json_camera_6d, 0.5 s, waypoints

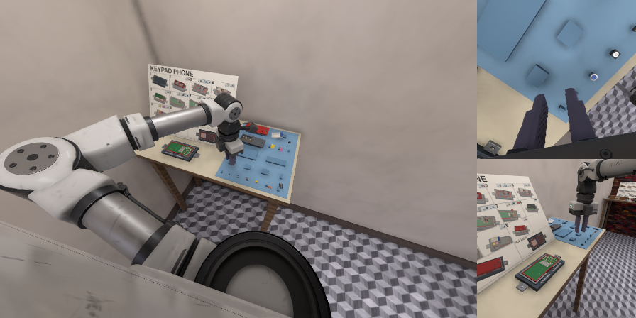R -31 1 614, 0 64 77, 51 66 -55, 22. Camera 530, 0 -64 -77
{"arm": {"position": [-0.031, 0.001, 0.614], "rotation": [0.858, -0.394, 0.330, 0.514, 0.662, -0.546], "gripper": 0.022}}

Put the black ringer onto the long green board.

{"arm": {"position": [0.111, 0.047, 0.575], "rotation": [0.443, -0.692, 0.570, 0.897, 0.340, -0.284], "gripper": 0.022}}
